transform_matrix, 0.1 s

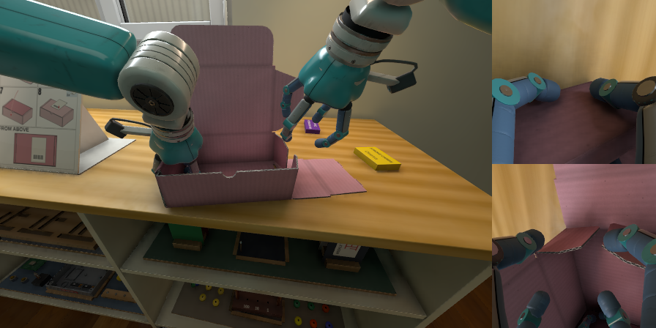R 475 -102 117, 48 14 -87, -60 77 -20, 64, tips 0 -39 123, 39 0 123, 0 39 123, -39 0 123. L 498 135 25, 52 21 -83, 51 70 50, 29, tips 0 26 122, 24 0 120, 0 -17 120, -10 0 120. Base. Head 0 31. Camera 166 0 224, 86 0 -51, 0 -100 0
right matrix: -0.639 -0.602 0.478 0.475 -0.620 0.772 0.144 -0.102 -0.456 -0.204 -0.866 0.117; gripper: 0.064; thumb: 0.000 -0.039 0.123; index: 0.039 0.000 0.123; middle: 0.000 0.039 0.123; ring: -0.039 0.000 0.123
left matrix: -0.685 0.513 0.518 0.498 0.683 0.700 0.210 0.135 -0.255 0.497 -0.829 0.025; gripper: 0.029; thumb: 0.000 0.026 0.122; index: 0.024 0.000 0.120; middle: 0.000 -0.017 0.120; ring: -0.010 0.000 0.120
base: 0.000 0.000 0.000
head: -0.002 0.541

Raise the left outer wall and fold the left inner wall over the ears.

right matrix: -0.772 -0.477 0.421 0.481 -0.442 0.878 0.184 -0.114 -0.457 -0.044 -0.888 0.129
left matrix: -0.679 0.503 0.535 0.497 0.683 0.700 0.210 0.136 -0.269 0.508 -0.819 0.010; gripper: 0.027; thumb: 0.000 0.023 0.120; index: 0.023 0.000 0.120; middle: 0.000 -0.016 0.120; ring: -0.009 0.000 0.119
head: 0.000 0.540
